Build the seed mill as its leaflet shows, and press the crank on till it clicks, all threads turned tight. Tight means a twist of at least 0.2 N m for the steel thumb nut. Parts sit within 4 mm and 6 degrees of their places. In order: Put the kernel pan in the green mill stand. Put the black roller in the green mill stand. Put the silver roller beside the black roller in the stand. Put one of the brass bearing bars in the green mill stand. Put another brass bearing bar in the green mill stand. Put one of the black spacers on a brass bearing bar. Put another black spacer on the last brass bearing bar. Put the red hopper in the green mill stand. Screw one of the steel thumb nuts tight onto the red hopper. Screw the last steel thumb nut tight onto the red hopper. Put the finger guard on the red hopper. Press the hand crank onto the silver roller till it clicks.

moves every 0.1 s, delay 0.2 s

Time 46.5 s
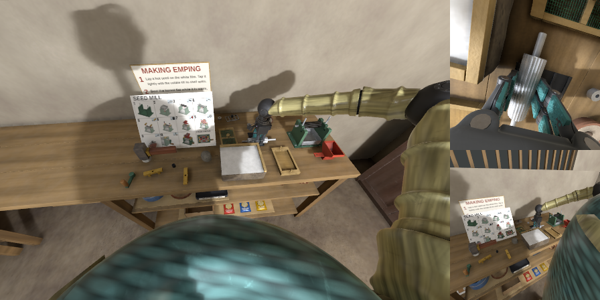C550 R551661401500600507490493599037e635553327

R501463500
R504457500501500500500
R511456499504500500500
R518457499506500500500
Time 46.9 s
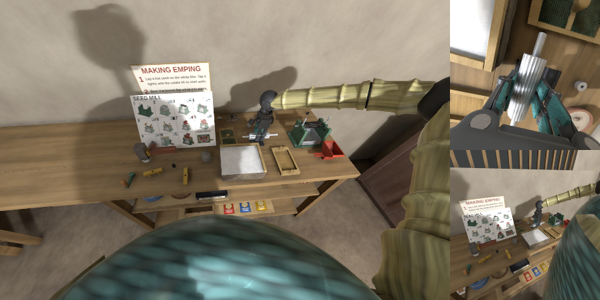C550 R552649401499600507490493599037e636548325

R526458500508500500500
R533460500508500501500e529488467
R539463499509500501500e533494463
R543467499510500501500
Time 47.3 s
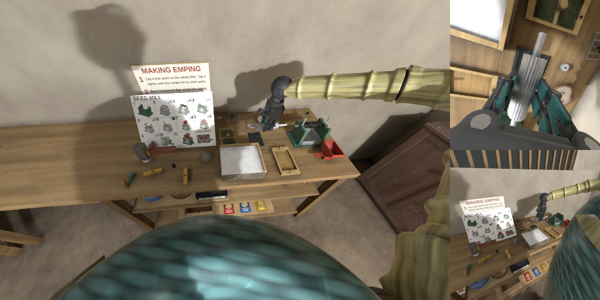C550 R561631402499598517490483598037e644539316

R545472499510500501500
R547478499510500500500
R549483500511500500500
R551488499512500501500
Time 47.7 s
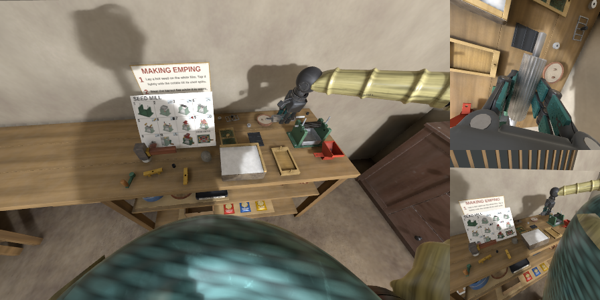C550 R580619401497595531491469594037e658537299

R552492499512500501500
R553495499513500501500e527524455
R552498499513500501500
R549501499512500501500
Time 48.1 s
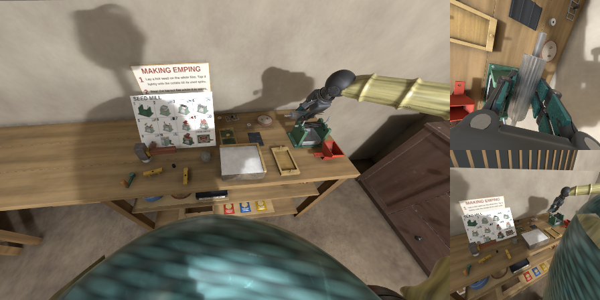C550 R603615402496588548491452587037e671542280

R540508499511500501500
R531516499509500500500
R522521499506500500500
R514523499503500500500
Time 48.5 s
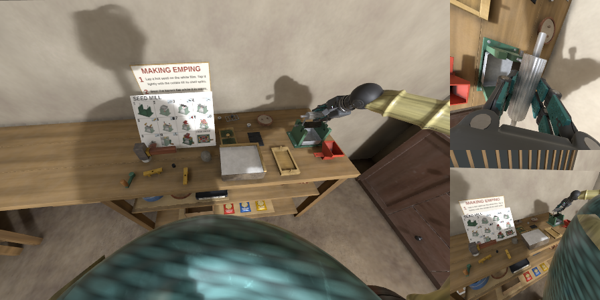C550 R623618401494579562492438578037e680552262

R506521500502500500500
R502517500
R499511499
R499505499
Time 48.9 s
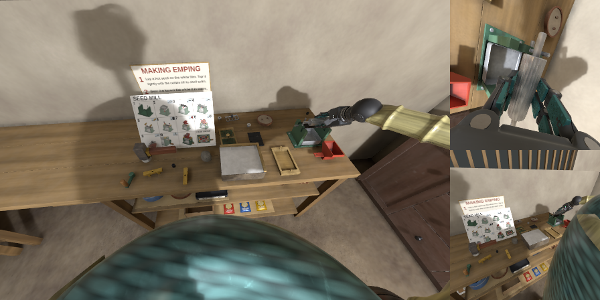C550 R629628401494576565491434575037e682557258

hold
hold
hold
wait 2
R498497499
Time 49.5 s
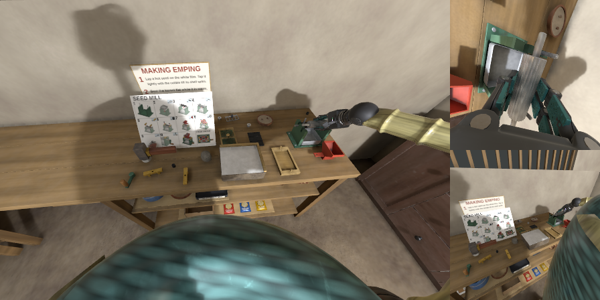C550 R629631401494576565492435575037e682558259

hold
R498497499
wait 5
R499498500
R499499501
R499500501
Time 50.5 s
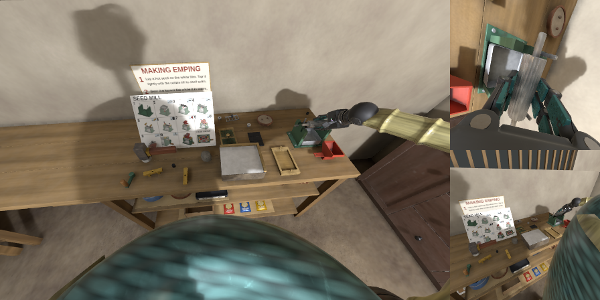C550 R629631401494576565492435575037e682558259

R499501501
R500503501
R500504501
R499504501
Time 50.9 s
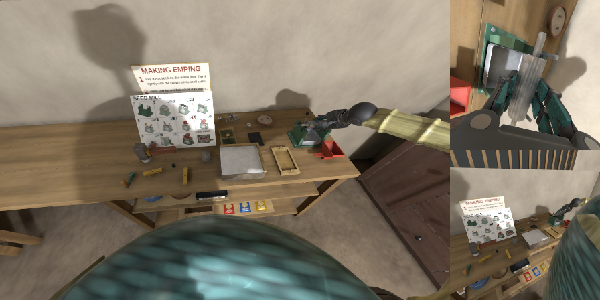C550 R629632402494576565492435575037e682558260

R499504500500501500500
R500503500
R500502500
R499500499
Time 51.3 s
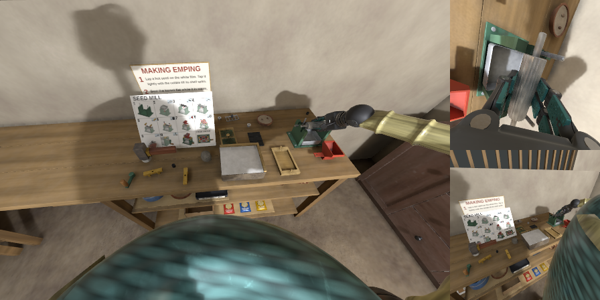C550 R629635403494576565492435575037e682559261

R499499499
R499498499
R499498499
hold
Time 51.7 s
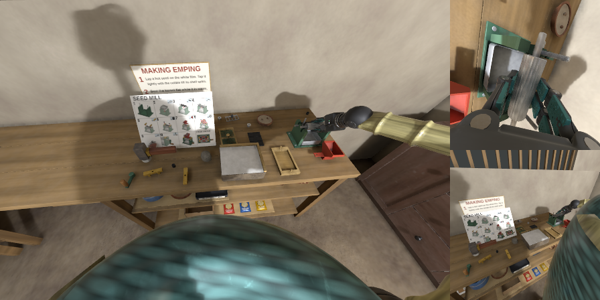C550 R629636403494576565492435575037e682559261

hold
R499500499
R499503499
R499506499
R499507499e501507500
R499509499
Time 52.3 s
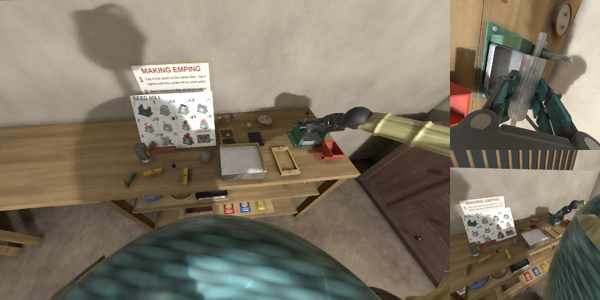C550 R629638403494576565492435575037e682559262

R500509499
R499507500
R499504499
R499502499
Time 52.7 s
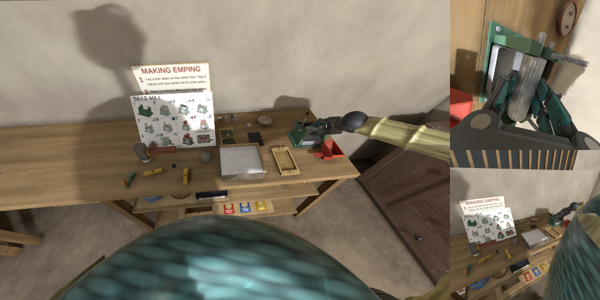C550 R629643403494576565492435575037e681562262

R499501499
hold
hold
R499500500500500500510
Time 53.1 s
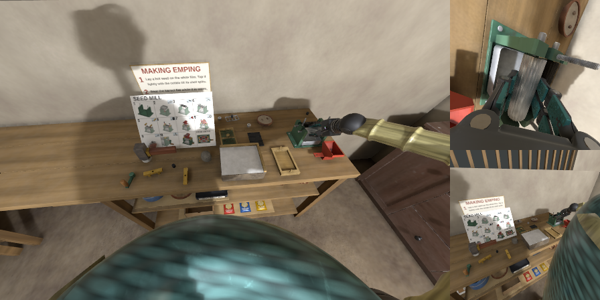C550 R629645403494576565492435575037e681562263

R499500500500500500509
hold
hold
R500499498
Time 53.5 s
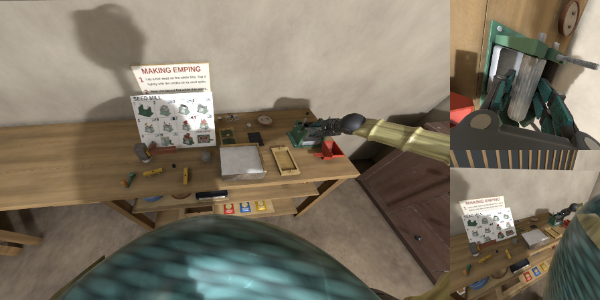C550 R629645403494576565492435575046e682563263

R500496496
R500490494
R500483491
R500476489
